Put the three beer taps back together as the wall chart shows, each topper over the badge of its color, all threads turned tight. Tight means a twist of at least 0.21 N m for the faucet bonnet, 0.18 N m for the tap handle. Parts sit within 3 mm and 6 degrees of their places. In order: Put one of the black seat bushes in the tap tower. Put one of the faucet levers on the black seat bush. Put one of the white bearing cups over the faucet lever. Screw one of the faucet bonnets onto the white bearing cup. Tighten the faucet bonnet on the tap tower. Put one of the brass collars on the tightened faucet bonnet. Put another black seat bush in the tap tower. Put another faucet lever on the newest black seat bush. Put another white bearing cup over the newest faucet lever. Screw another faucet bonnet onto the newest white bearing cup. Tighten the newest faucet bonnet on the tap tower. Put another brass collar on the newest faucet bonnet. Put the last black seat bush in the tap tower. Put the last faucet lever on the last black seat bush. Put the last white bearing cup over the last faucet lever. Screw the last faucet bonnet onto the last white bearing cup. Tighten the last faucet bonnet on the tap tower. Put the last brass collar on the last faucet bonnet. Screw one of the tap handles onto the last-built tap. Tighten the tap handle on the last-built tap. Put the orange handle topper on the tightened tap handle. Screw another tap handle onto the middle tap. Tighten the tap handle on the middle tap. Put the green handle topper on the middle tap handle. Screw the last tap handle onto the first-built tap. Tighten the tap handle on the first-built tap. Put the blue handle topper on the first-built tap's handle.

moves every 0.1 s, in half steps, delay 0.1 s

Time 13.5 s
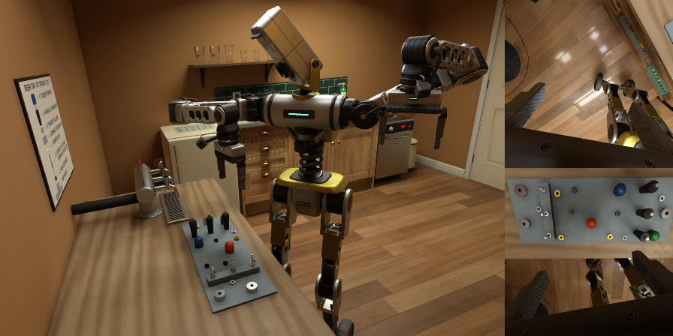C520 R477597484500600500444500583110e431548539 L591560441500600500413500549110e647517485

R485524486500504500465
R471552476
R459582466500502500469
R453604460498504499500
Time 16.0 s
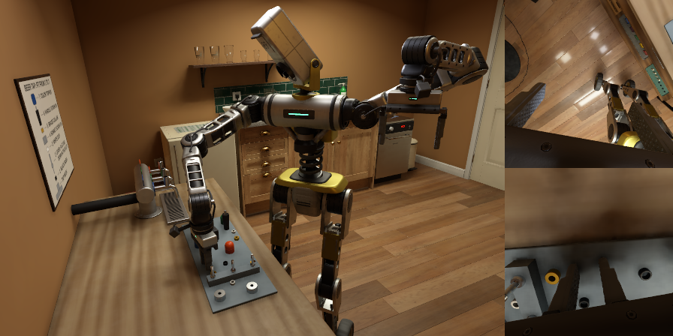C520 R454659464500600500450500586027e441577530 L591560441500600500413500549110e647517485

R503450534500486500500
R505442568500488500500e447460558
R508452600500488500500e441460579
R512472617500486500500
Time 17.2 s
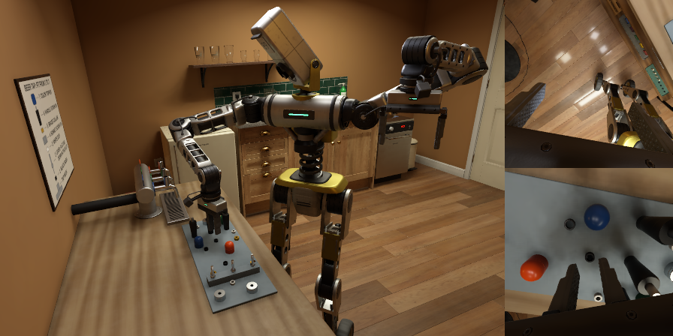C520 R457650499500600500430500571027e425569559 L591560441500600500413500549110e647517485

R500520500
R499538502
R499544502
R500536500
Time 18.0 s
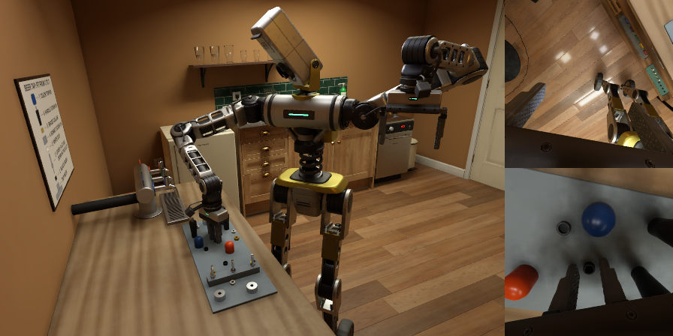C520 R457659500500600500429500571027e426573557 L591560441500600500413500549110e647517485

R500500500500500500483
hold
hold
hold
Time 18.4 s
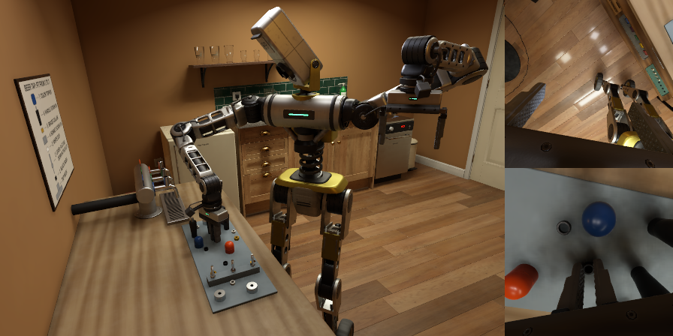C520 R457659500500600500429500571014e426573557 L591560441500600500413500549110e647517485

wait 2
R500484500500510500500
R498464501500518500500
R489434503500520500500
R475410508500520500500
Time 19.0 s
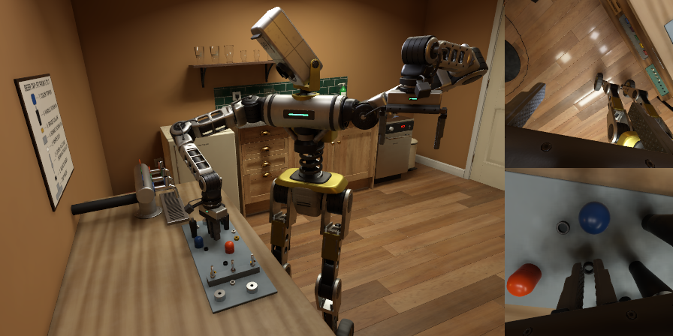C520 R457654500500600500436500576014e425570560 L591560441500600500413500549110e647517485

R456398517501520498500
R438396529501520498500
R427402538500518500500
R421412547502518501500
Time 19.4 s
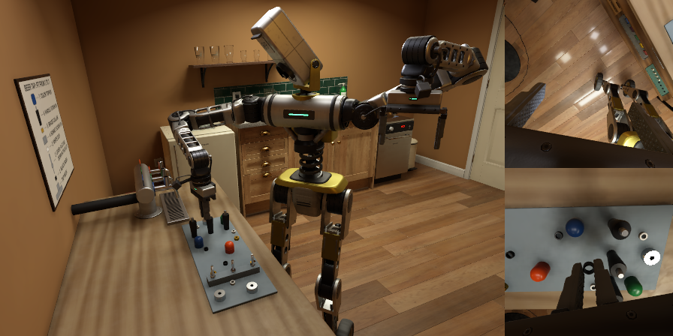C520 R446631505501600499448501585014e422560574 L591560441500600500413500549110e647517485

R416422556502520501500
R414430564502520501500
R416436573500520500500
R418440579500520500500
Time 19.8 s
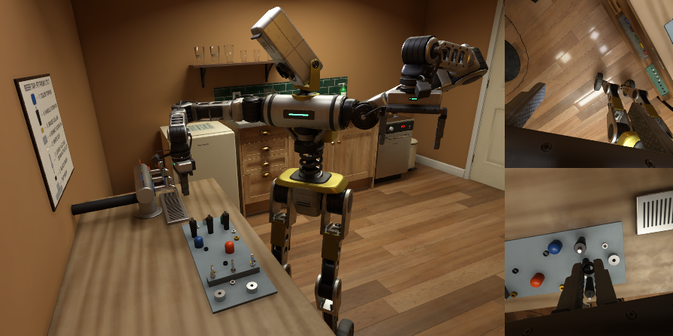C520 R430616516500600500460500591014e422556587 L591560441500600500413500549110e647517485

R422446589502520501500
R427454594502520501500
R438466593502520501500
R450480586502520501500
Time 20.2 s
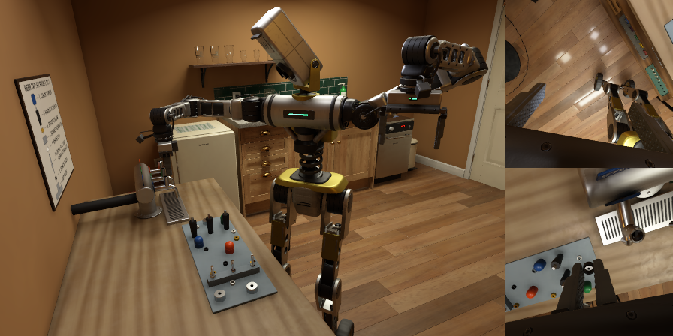C520 R410603537501600500476500597014e430554609 L591560441500600500413500549110e647517485

R469496562500518500500
R484508535500518500500
R494510513
hold
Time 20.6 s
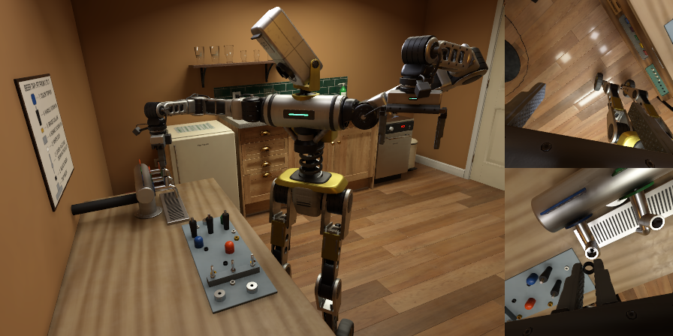C520 R404602549501600500490500599014e433554615 L591560441500600500413500549110e647517485

hold
hold
hold
R500514500
R502528501
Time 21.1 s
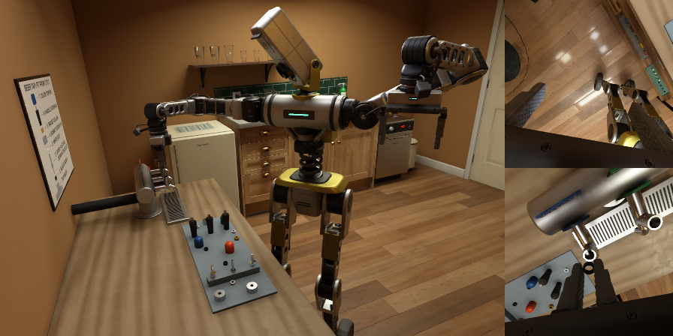C520 R404603549501600500490500599014e433554615 L591560441500600500413500549110e647517485

R501536502499502502500
R501538502
R502532501500500500500
R502526501
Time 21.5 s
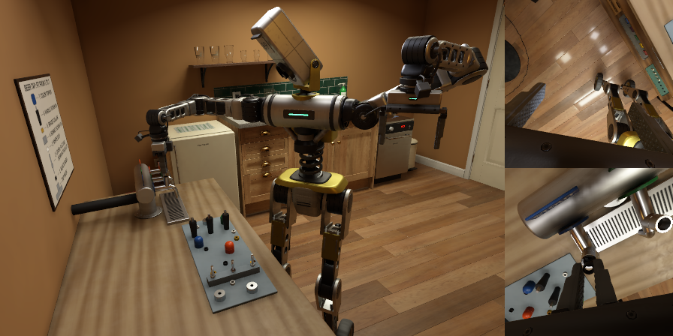C520 R405611550500600500490500600014e434554616 L591560441500600500413500549110e647517485

R500514500
hold
hold
R500500500500500500511
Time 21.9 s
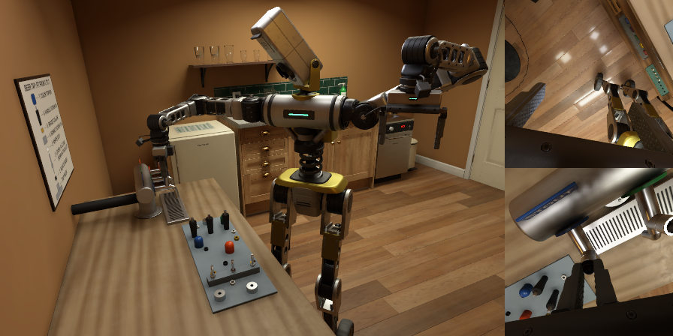C520 R405613549500600500490500600014e433554616 L591560441500600500413500549110e647517485

hold
hold
hold
hold
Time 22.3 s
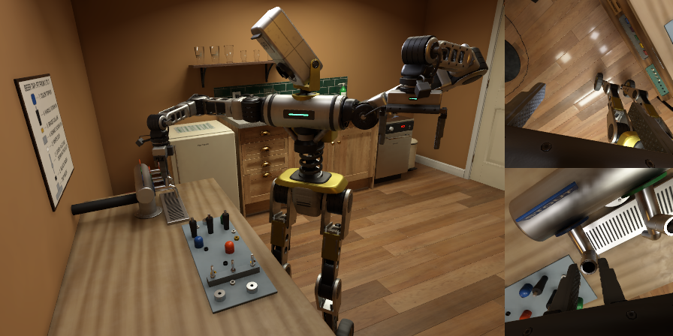C520 R405613549500600500490500600025e433554616 L591560441500600500413500549110e647517485

R501486496
R508474488
R524474457
R539480424500502500497
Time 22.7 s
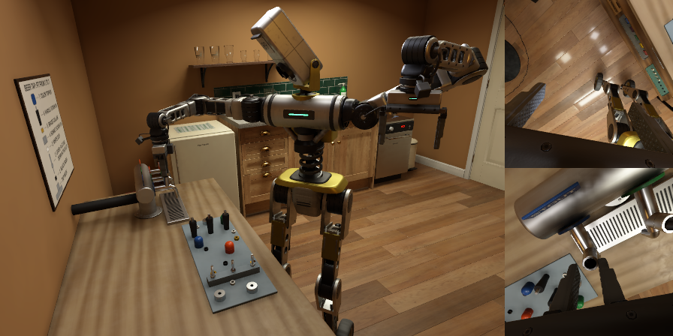C520 R406610547500600500490500600025e432554613 L591560441500600500413500549110e647517485

R549490401
R556504393e461498413 Le502500501
R558514391e466496404
R559518390e474498398
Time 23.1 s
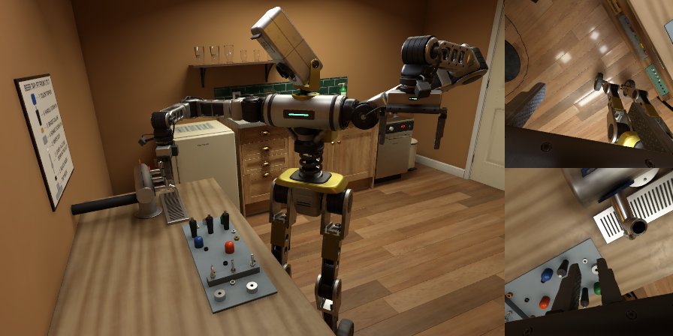C520 R418609525500600500491500600022e424554594 L591560441500600500413500549110e647517485

R558526391500502500500e480502391
R556528391500502500497e489504387
R556530391e499508388
R558534393e509514391
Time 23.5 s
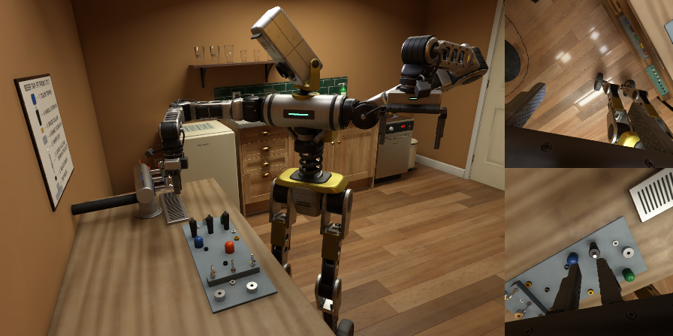C520 R431614501500600501492499600019e422555569 L591560441500600500413500549110e647517485

R557538395e519518391
R556540393498500499500e529520392
R555542395e540522391
R555544397e549524395
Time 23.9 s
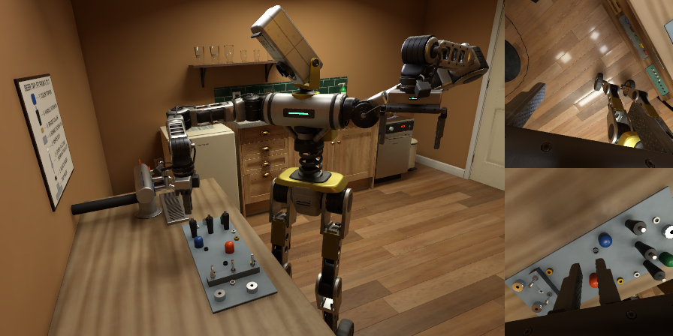C520 R443623478500600501492499600019e428559544 L591560441500600500413500549110e647517485

R553546396498502501500
R552548398
R548546407
R540544420
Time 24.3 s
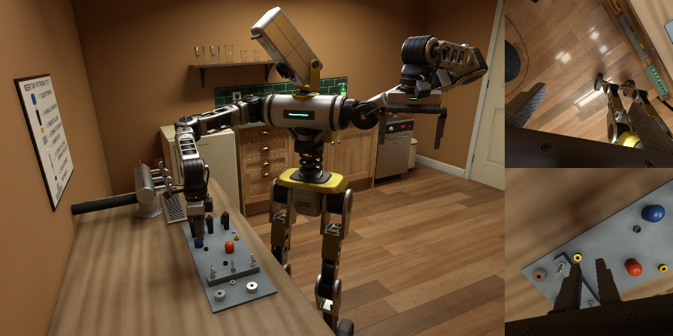C520 R456633456500600501493499600019e444565523 L591560441500600500413500549110e647517485

R528532443
R515520467500500500500
R504508485
hold
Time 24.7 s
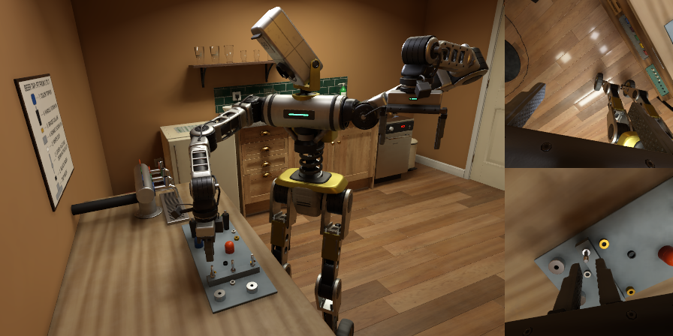C520 R461639445500600501494499600019e455569514 L591560441500600500413500549110e647517485

hold
hold
hold
R500520500
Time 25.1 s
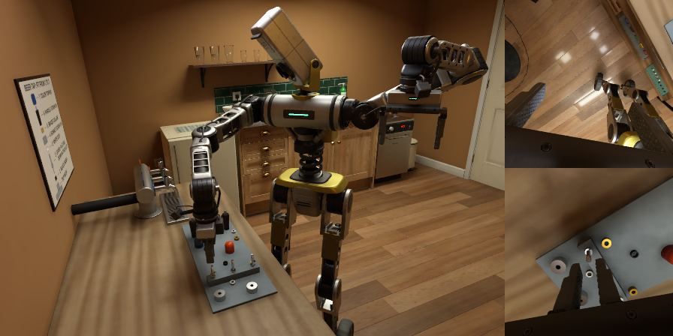C520 R461639445500600501494499600019e455569514 L591560441500600500413500549110e647517485

R501538498
R500544500
R500538500
R500522500
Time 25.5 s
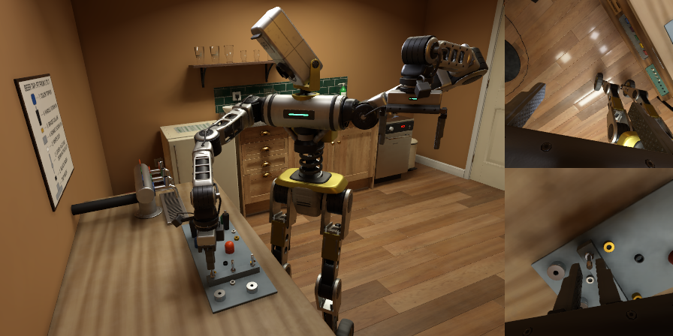C520 R461647444500600501494499600019e458573513 L591560441500600500413500549110e647517485

hold
hold
hold
R500500500498500499481
hold
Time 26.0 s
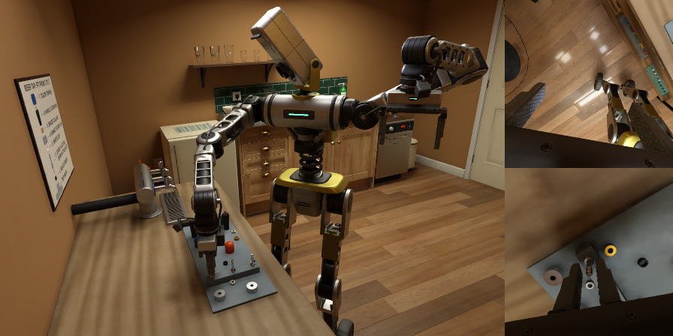C520 R461649444500600500493500600009e458574514 L591560441500600500413500549110e647517485

hold
hold
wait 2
R500486500
R498468501
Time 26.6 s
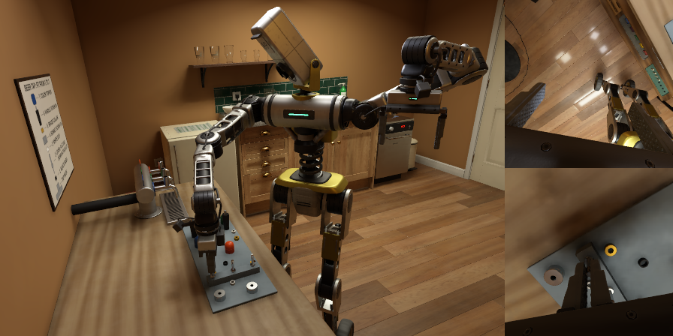C520 R461648444500600500493500600006e457573514 L591560441500600500413500549110e647517485

R494440509
R487420524
R474416551
R460426578502498499500
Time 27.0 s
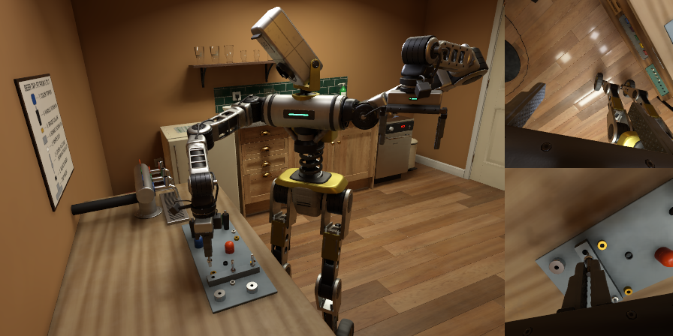C520 R458632450500600499493501600006e446565521 L591560441500600500413500549110e647517485

R450436592
R449446598502498501500
R448452602
R445458603
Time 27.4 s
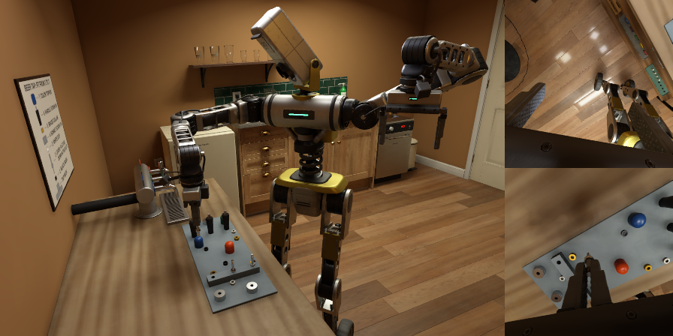C520 R448621468499600499492500600006e433559535 L591560441500600500413500549110e647517485

R445462605501498498500
R445464605
R442466607502498499500
R442468607
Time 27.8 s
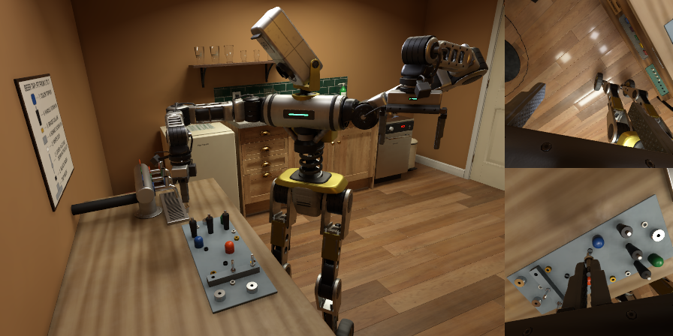C520 R434611494500600499491501600006e422554566 L591560441500600500413500549110e647517485

R444470607502498501500
R444470607
R442470607
R442472607500498500500
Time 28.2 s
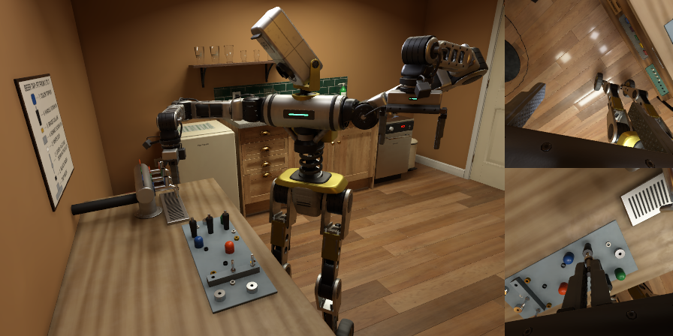C520 R422604518500600500490500599006e423553590 L591560441500600500413500549110e647517485

R445472605
R445472603502498501500
R449476596
R455480583
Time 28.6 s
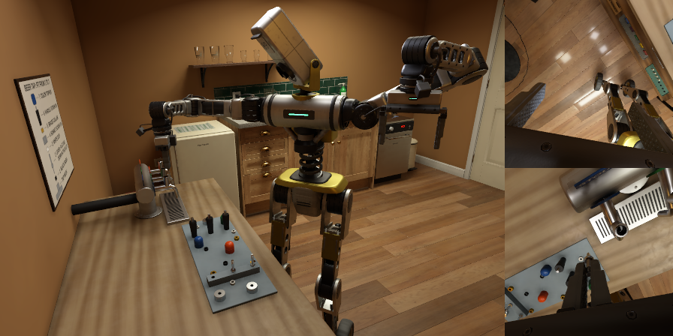C520 R410598540500600500488500599006e430554609 L591560441500600500413500549110e647517485

R468486558500498500500
R480492534
R492496514
R497498503502500501500
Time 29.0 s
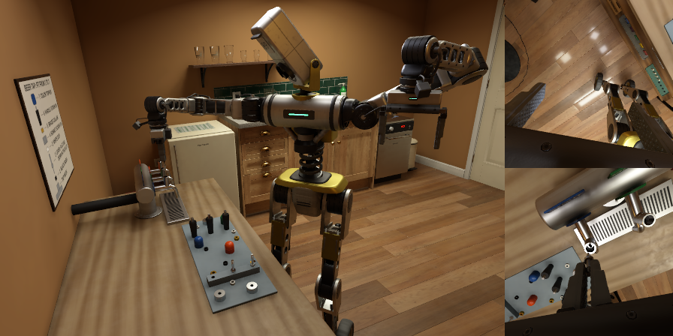C520 R405596549500600499487501599006e433554615 L591560441500600500413500549110e647517485

R500500500
hold
hold
hold
R500512500
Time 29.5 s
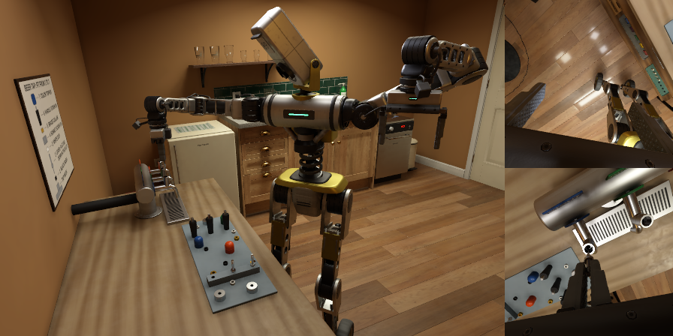C520 R405596550500600500487500599006e433554615 L591560441500600500413500549110e647517485

R500524500
R500532500
R500536500
R500538500
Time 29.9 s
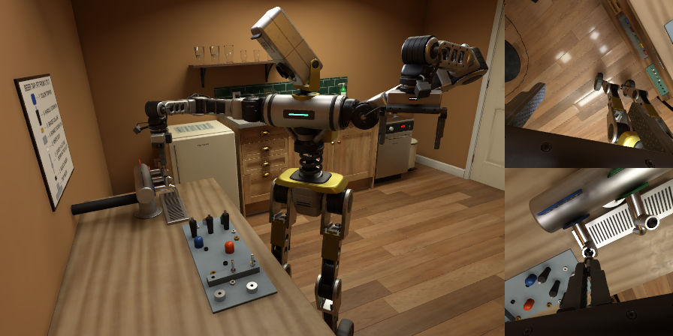C520 R405603550500600500487500599006e433554615 L591560441500600500413500549110e647517485

R500538500
R500530500
R500522500
hold
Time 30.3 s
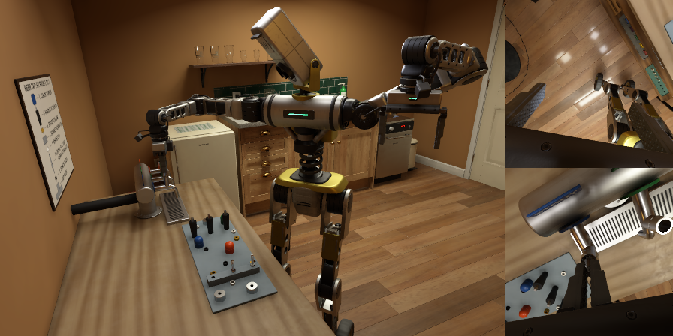C520 R405610549500600500487500599006e434554616 L591560441500600500413500549110e647517485

hold
R500500500
hold
R500500500500500500511
hold
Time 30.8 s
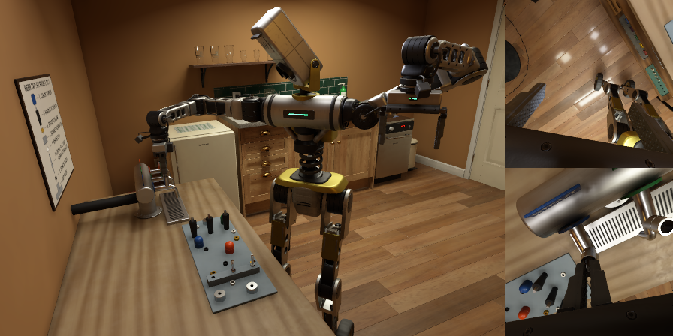C520 R405610549500600500487500599018e434554616 L591560441500600500413500549110e647517485

hold
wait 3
R500486500e500508500 Le502500501
R503470497500504500500
R518452486500524500500
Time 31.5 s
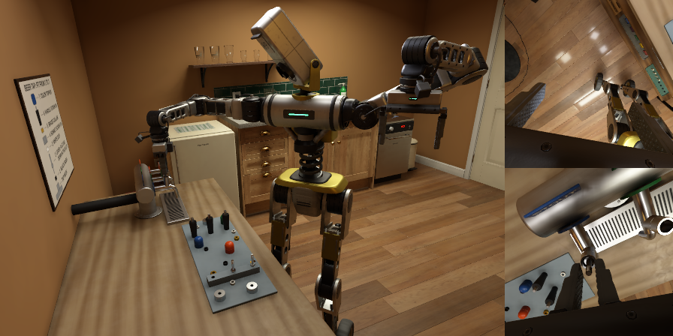C520 R405608549500600500487500599017e433555616 L591560441500600500413500549110e647517485

R539444471501546498503
R564458447500556500500
R585482430500558500500
R592498421500558500500
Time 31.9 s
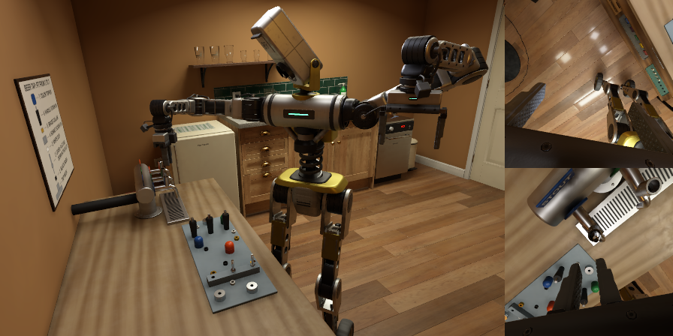C520 R416598541500600500521500598020e430554609 L591560441500600500413500549110e647517485

R590506419501558498500
R589512414501560498500
R586516413500560500503
R582518410498558499500e481486395
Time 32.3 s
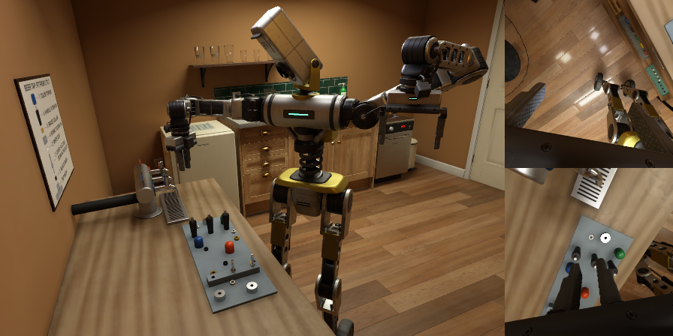C520 R436600523500600501561499579020e423552590 L591560441500600500413500549110e647517485

R581518408498558499505e487488387
R575518406498560499500e497496381
R572524403498556499500e508500378
R568526402500534500500
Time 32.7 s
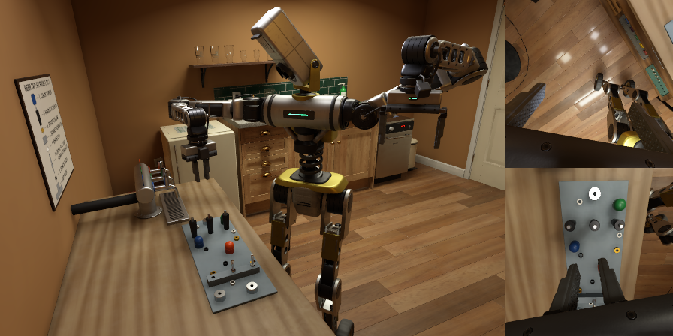C520 R453604502500600500589500546025e422551564 L591559441500600500413500549110e647517485

R565528399
R559532396498502499500
R552534394
R543540394
